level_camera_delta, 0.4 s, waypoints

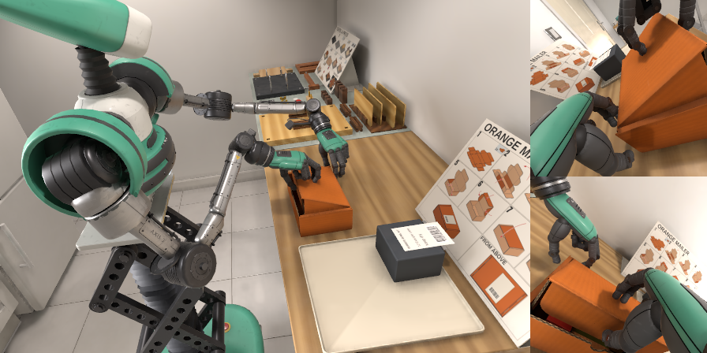R 48 561 827, 33 95 2, 94 -33 5, 47, tips 14 14 125, 23 74 125, 6 76 124, -10 42 59, -22 41 53. L 149 613 945, 9 97 -23, -34 25 91, 44, tips 15 -17 124, 24 -76 125, 6 -76 126, -10 -40 67, -22 -39 60. Base. Camera 1549, -6 54 84, 99 12 0

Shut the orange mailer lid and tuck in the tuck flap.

R485511499500500516488t501510499i500499500m500498500r500500500l501499500 L499500499499500500501t500500500i501499500r500500501l500500499 B500500500
